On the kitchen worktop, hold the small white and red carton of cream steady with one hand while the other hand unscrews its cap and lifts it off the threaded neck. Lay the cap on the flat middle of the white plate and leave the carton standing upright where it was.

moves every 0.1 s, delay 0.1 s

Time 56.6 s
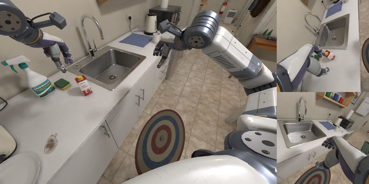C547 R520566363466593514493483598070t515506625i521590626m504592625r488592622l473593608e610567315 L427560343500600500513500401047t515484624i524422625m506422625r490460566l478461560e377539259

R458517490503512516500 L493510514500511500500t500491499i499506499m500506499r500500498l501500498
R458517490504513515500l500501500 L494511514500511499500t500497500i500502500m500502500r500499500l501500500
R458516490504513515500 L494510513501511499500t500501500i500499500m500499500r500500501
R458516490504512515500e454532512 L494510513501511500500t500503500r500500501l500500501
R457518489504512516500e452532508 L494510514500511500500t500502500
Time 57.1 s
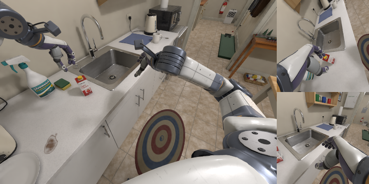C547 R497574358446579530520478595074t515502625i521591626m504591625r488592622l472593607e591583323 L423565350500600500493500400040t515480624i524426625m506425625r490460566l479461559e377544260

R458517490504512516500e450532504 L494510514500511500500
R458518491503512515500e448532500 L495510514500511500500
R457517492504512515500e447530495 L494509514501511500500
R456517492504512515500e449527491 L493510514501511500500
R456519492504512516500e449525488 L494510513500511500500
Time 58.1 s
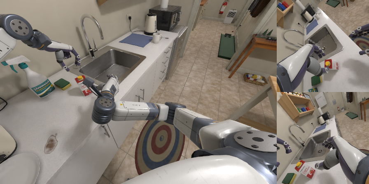C547 R452592351434537566568493573074t515502625i521591626m504591625r488592622l473593608e539610316 L417576364500600499454500411044t515482624i524424625m506423625r490460566l479461560e384551269

R455522506502507508500e458501483 L494510513501511500500
R458522511501504504500e464495489 L494509513500510500500
R463521515500501502500e471486501 L495508512500509500500
R473517517e481481510 L497506509500507500500
R483512515e489482511 L498504507500505500500
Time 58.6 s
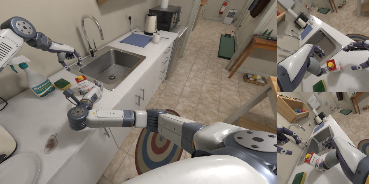C547 R428603356437525574576500565074t515502625i521591626m504591625r488592622l473593608e517607311 L414581371500600500437500422044t515482624i524424625m506423625r490460566l479461560e392552276

R492506509
R498502503
hold
hold
hold
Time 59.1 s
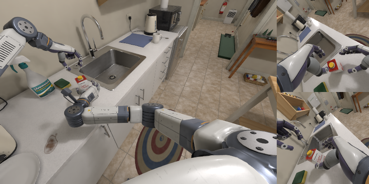C547 R424606359437526573576500565074t515502625i521591626m504591625r488592622l473593608e515604313 L413582373500600500435500424044t515482624i524424625m506423625r490460566l479461560e393552278

hold
R496504505e497494504 L500506500500504500500t500499500i500501500m500501500
R491509510e493487507 L499511500500508500500
R485512517e487481508 L499517501500512500500
R482512522t500504500i500496500m500495500r500495500l500496502e483482504 L499520502500514500500
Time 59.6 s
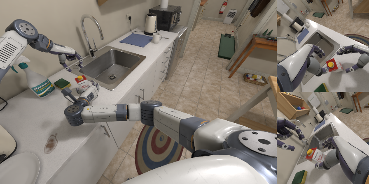C547 R422608362437525573576500565074t515502625i521591626m504591625r488592622l473593608e514602314 L413584373500600500430500429042t515482624i524424625m506424625r490460566l479461560e394553278

R482510523e482489497 L499522502500515500500
R484508519e482496491 L499519502500513500500
R487506515t500503500m500499500e485499489 L500515501500510500500
R491504511t500512500i500495500m500497500r500499500e489500491 L500512500500506500500
R495503505t500503500i500499500m500499500 L500507499500503500500
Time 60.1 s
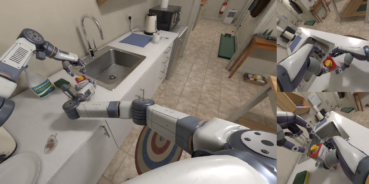C547 R413613373437525573576500565063t515509625i521586626m504586625r488587622l473589609e504597311 L412595373501600500415500447042t515481624i524425625m506424625r490460566l479461560e403555285

Rt500510500i500494500m500497500 L500503500
R500500500t500494500i500502500m500502500
Rt500503500i500496500m500495500r500495500l500496500
Rt500498500i500496500m500495500
Rt500498500i500496500r500495500l500496500
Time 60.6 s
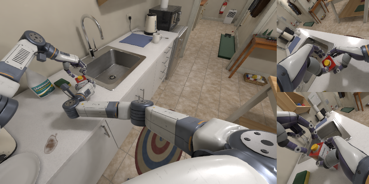C547 R413613373437526573576500565055t515512625i521582626m504582625r488583622l473586609e504597311 L412595373500600500415500448042t515481624i524425625m506424625r490460566l479461560e404555285

Ri500495500m500495500r500495500l500496500
Ri500495500m500500499r500495500l500495500
Ri500495500m500501500r500495500
Rt500499500i500499500m500499500r500494500l500495500
Rt501514499i500493499m500495500l500494500
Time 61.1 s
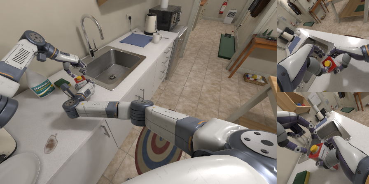C547 R413613373437526573576500565055t515508625i521577626m504580625r488577622l473579609e504597311 L412595373500600500415500448042t515481624i524425625m506424625r490460566l479461560e404555285

Rt502529495i500487497m500491498r500497499
Rt503539491i499481495m500490497r500494499
R500500500t502536491i499481495
R500502500t502537490i499476494m500487497l500496500
R500504500r501493499
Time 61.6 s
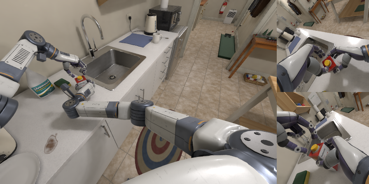C547 R413613373437526573576500565048t516513624i520576625m504576625r487576622l473574609e504597311 L412595373500600500415500448042t515481624i524425625m506424625r490460566l479461560e404555285

R500505500
Rt501538490
hold
hold
R500504500
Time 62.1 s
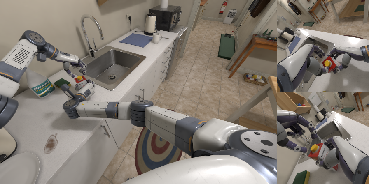C547 R413613373437525574576500565048t516512624i521575625m504575625r488575622l473572609e503597311 L412595373500600500415500448042t515481624i524425625m506424625r490460566l479461560e404555285

hold
hold
hold
hold
L498500501
hold
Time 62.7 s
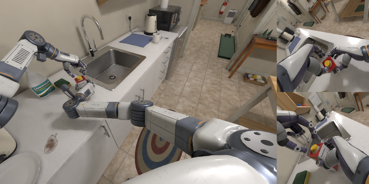C547 R413613373437525574576499565048t516512624i521575625m504575625r488575622l473572609e503597311 L412595373500600500415500448042t515481624i524425625m506424625r490460566l479461560e404555285

Rt500538490i500478495m500489498 L499501501
hold
hold
hold
L499502500500502500500t500497500i500501500m500501500
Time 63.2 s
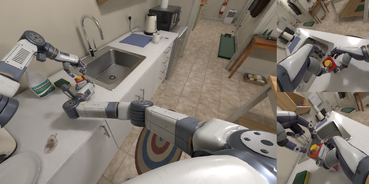C547 R413613373437525573576500565048t516512624i522575626m504575625r488575622l473572609e503597311 L412595373500600500415500448042t515481624i524425625m506424625r490460566l479461560e404555285

L499505500500505500500t500492499i500504499m500504499r500500498l500500498
L498507500500507500500t500496500i500502500m500502500r500499500l500500499
L498508499500507501500t501484497i499509499m500509498r500500498l500500498
L498509499500505501500t500498500i500501500m500501500r500500501l501500501
L498510499t501487497i499507499m500507498r500500499l501500499
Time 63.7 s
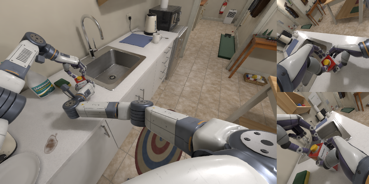C547 R413613373437525573576500565048t516512624i522575626m504575625r488575622l473572609e503597310 L411598373500600500411500455031t515474624i523428625m506428625r490460565l478461559e409554288

Rt499538490m500489497l501498500 Lt499508502i501498501m500498502r500500502l500500501
Lt499510502m500498501r500500501l500500501
Lt499513503
L500503501t500503501i500505500m500505500
Lt500498500m500505500
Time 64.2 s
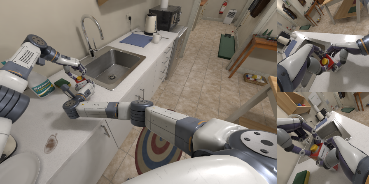C547 R413613373437525573576500565048t516512624i522575626m504575625r488575622l473571609e503597310 L411600373500600500410500457034t515479625i524430626m506429625r490460566l479461560e410554288

Li500506500
Li500505500m500505500
Li500501500
Lt500498500i500502500m501500500
Lt501490498i499505498m500503498r500500499l500500499
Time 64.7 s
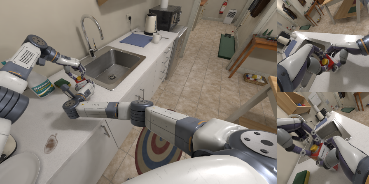C547 R413613373437525573576500565048t516512624i522575626m504575625r488575622l473571609e503597310 L411600373500600500410500457025t515476625i524436626m506436626r490460566l479461560e410554288

Lt502478493i498511496m500509495r500500497l500500498
Lt503469488i497516494m499514493l501500497
Li497516494m499514494r500500497
L499500502500496500500t503471489i497517494m499515494r500500497l501499497
L499500502500490500500t503471488i498518494r500500497
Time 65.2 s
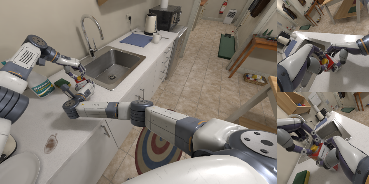C547 R413613373437525573576500565048t516512624i522575626m504575625r488575622l473571609e503597311 L411600373500600500410500456018t515470624i523437625m505436624r490460563l479461557e408555288

L499500501500484500500t503469487i498518493m500516493r500500497l500499498
L499501500500482500500t504467486i497518493r500500497l500500498
L499501500500477499500l500500498e469510477
L499501501500471499500t507467486r500499497l500499498
L499501501501467500500
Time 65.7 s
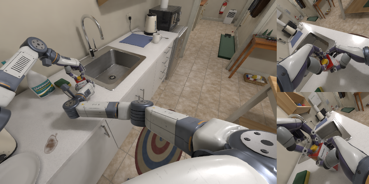C547 R413613373437525573576500565048t516512624i522575626m504575625r488575622l473571609e503597311 L411600373500600499425499434017t511471624i524439625m506436625r490460559l479460553e396561279

L498501501501466500500t512467486m500517492l500499498
L498500501500465500500
L498500501500465500500t516467486i497514494m499519491r499499499l500499499
L497501501500475500500t519467486i497513495m497520491
L497501501500487500500
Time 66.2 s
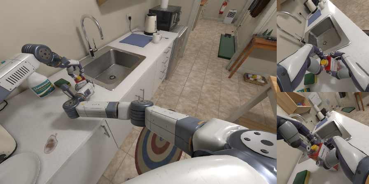C547 R412613373436525573575500566048t515512624i522574626m504575625r488575622l473571609e503597311 L412600372500600500474500403016t504469623i524442624m508435625r490459557l478459551e386561270

Lt520467485r500498499
Lt515466485i496516493m499518492
Lt506467485i496519492m501514493
L501501501500496500500t500471488i497518493m501511495e499494500
L501501501499482500500t497475490i498516494m501508496e500492500
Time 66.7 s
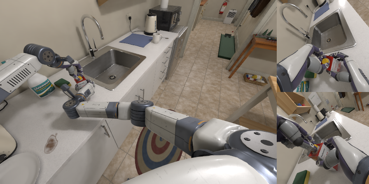C547 R413613373437525573576500565048t516512624i522575626m504575625r488575622l473571609e504597311 L411600373500600501486501401017t523470624i523437626m505440624r490457555l478458551e385560270

L501501500499467500500t496478492i499515495m500507497
L502501500499456500500t496480493i499514495m501506497
L501501501499451500500t497482494i498514495
L501501502500448501500
L500501502500448501500t500483495i497512496m500508497e533494527
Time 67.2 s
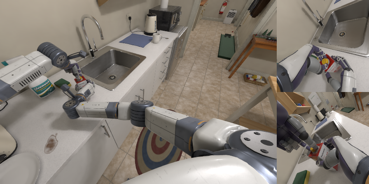C547 R413613373437525573576500565048t515512624i522574626m504575625r488575622l473571609e503597311 L411600373501600500543500410018t517471624i525437625m506437624r490457555l478458551e388557274

L500501501499447501500
L500501501499448500500i498511497
L500501501499450500500i498510497m500507498
L500501500499453501500
L501501500499464501500i498509497
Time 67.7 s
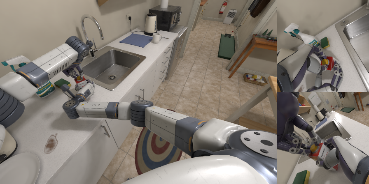C547 R413613373437525573576500565048t515512624i522574626m504575625r488575622l473571609e503597310 L411600373501600501598499479019t515472624i524439625m506437625r490457555l478458551e409556288

L501501500499474500500m500507497
L500501500499480500500t503484495i498508497m500507497
L500501500500487500500t501493498i499504499m500503499
L501501500500494501500t500501500i500499500m500499500
Lt499503500i500498500m500497500
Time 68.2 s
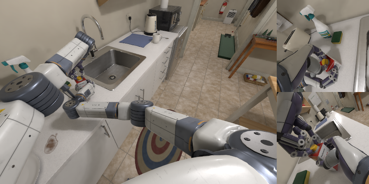C547 R413613373437525573576500565048t516512624i522574626m504575625r488575622l473571609e503597310 L411600373500600500597500525020t515472624i524438625m506437625r490457555l478458551e433553296

Rt499539490i498478494m501489497r500493498l500499500 Lt500504500i500496500m500495500
Lt500507500i500491500m500493500r500501502l500501501
Lt500504500i500491499r500502506l501502505
Li500495499r500502504l500502504
Li500499500r500503504l501502504
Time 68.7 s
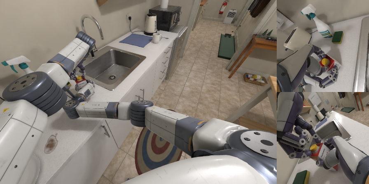C547 R413613373437525573576500565048t515512624i521574626m505575625r488575621l473571609e503597310 L411600373500600500596500527034t515479624i524429625m506429625r490458558l478459552e434553296

L499501501500505499500r500502504l500501504
L499500501500513499500l501501504
L498500501500517500500l500500503e459502490
L499500501500519500500r500500502
L500501501500520500500
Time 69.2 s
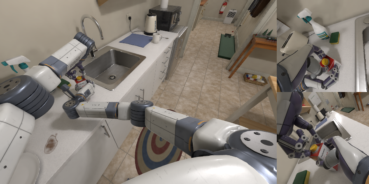C547 R413613373437525573576500565048t515512624i521574626m505575625r488575621l473571609e504597311 L411600373500600500600500509036t515479624i524428625m506428625r490461564l478461559e420554292

L500501501500531500500r500499501
L499501501500542499500r500499501
L498500500499551499500l501500500e447502470
L499500500500555499500
L500500500500556500500e458503469
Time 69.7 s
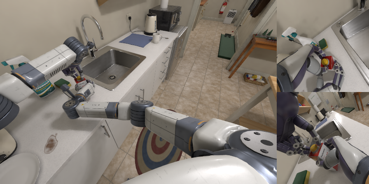C547 R413613373437525573576500565048t515512624i521574626m505575625r488575621l473571609e504597311 L411600373500600500583500444036t515479624i524428625m506428625r490460566l479461559e397556280

L500501501500557499500
L499501501500554499500e475505477
L499501501501550499500e483501484
L499500502501547499500
L499499502501545499500
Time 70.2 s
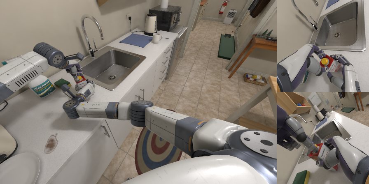C547 R413613373437525573576500565048t515512624i521574626m505575625r488575621l473571609e503597311 L411600372499600499501499400036t515479624i524428625m506428625r490460566l479461559e385557270

L499500502500543499500
L499501502500542499500
L499501502500540499500
L500501501501529499500
Rr501494499 L501501501501514500500
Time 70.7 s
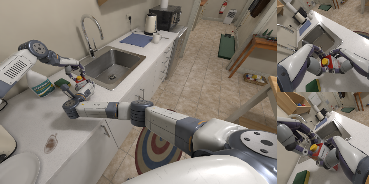C547 R413613373437525573576500565048t515512624i521574626m505575625r488575621l473571609e503597310 L411600373500600500433500426036t515479624i524428625m506428625r490460566l479461559e393560277

hold
hold
hold
L499500501t500499500i500501500
L498500500t501495500i499503500m500502500r500500499
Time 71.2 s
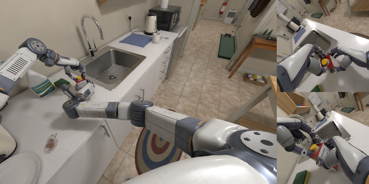C547 R413613373437525573576500565048t515512624i521574626m505575625r488575621l473571609e503597310 L411600373500600500428500430036t515479624i524428625m506428625r490460566l479461559e393560278

Lt500496500i500505500m500504500r500500501
Lt500496500i500505500m500504500
Lt500497500i500505500m500504500r500500501
Lt500497500i500505500m500504500
Lt500497500i500505500m500504500
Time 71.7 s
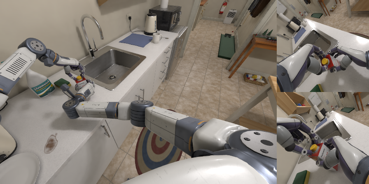C547 R413613373437525573576500565048t515512624i521574626m505575625r488575621l473571609e503597310 L411599372500600500428500430026t515474624i524434625m506432625r490460566l479461559e393560277

Lt500497500i500501500m500504500
Lt500499500i500502499m500501500
Lt500492498i499505498m500503498r500500498l500500499
Lt501486496i499509497m500506497r500500497l500500497
L499501501500497500500t501488497i499507498m500505498l501500497
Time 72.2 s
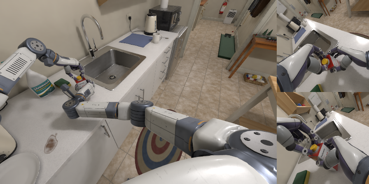C547 R413613373437525573576500565048t515512624i521574626m505575625r488575621l473571609e503597310 L411599372500600500428500430021t515472624i524436625m506435625r490460566l479461559e393560277

L499501501500486500500i499508498m500505498r500500497
L499501500500473500500r500500497l501499498e479497482
L499501500500463500500l500500498
L499501500500458500500t502487496m500506498r500500497l500500498
L499501501500456500500t502485496i498509498m500507498r500500497l500500498e491494491
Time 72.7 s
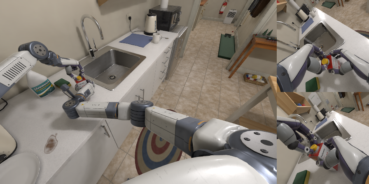C547 R413613373437525573576500565048t515512624i521574626m505575625r488575621l473571609e503597310 L411600372500600500455500410020t515471624i525437625m506436625r490460562l479460555e387559272

L500501501500455499500t502483495i498510497m500508497l500499498
L500501501500453499500r500499497l500499498
L499501501500451500500l500499498
L499501501500449500500t503484495
L499501501500449500500r499499499l500499499e528493525
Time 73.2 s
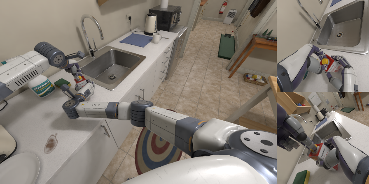C547 R413613373437525573576500565048t515512624i521574626m505575625r488575621l473571609e503597310 L411599372500600500534500406019t515471624i525437625m507436625r490459558l479460552e387556272

L499501501499449500500
L499501501499449500500
L500501501499450500500t502483495r500498499
L500501501500452501500
Rm499488496l501499499 L500501501500458501500
